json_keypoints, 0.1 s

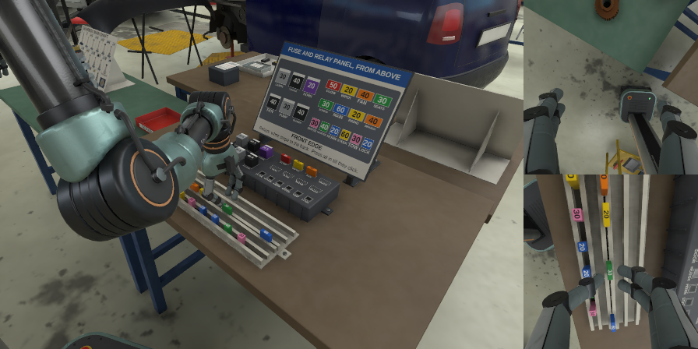R 336 -370 929, 8 -4 -100, 89 -44 10, 18, tips 0 -18 145, 12 17 147, -12 17 147. L 514 361 1083, 0 0 -100, 0 -100 0, 126, tips 0 75 145, 12 -74 147, -12 -74 147. Base. Camera -226 -625 1442, 78 23 -59, 29 -96 1
{"right": {"points": [325.7, -365.1, 1048.5, 318.8, -362.0, 927.3, 353.0, -378.7, 930.9], "thumb": [0.0, -18.1, 145.0], "index": [11.5, 17.4, 146.6], "middle": [-11.5, 17.0, 146.6]}, "left": {"points": [514.7, 360.9, 1203.5, 514.4, 287.7, 1083.6, 514.4, 433.8, 1083.4], "thumb": [0.0, 75.1, 145.4], "index": [11.5, -74.1, 146.5], "middle": [-11.5, -74.1, 146.5]}, "base": [0.0, 0.0, 0.000]}

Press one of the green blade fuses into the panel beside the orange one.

{"right": {"points": [326.2, -365.4, 1046.7, 319.1, -362.3, 925.5, 353.6, -379.1, 929.1], "thumb": [0.0, -18.0, 144.8], "index": [11.5, 17.3, 145.8], "middle": [-11.5, 17.4, 146.4]}, "left": {"points": [514.4, 360.6, 1203.6, 514.3, 287.4, 1083.7, 514.3, 433.5, 1083.6]}, "base": [-0.1, -0.1, 0.000]}
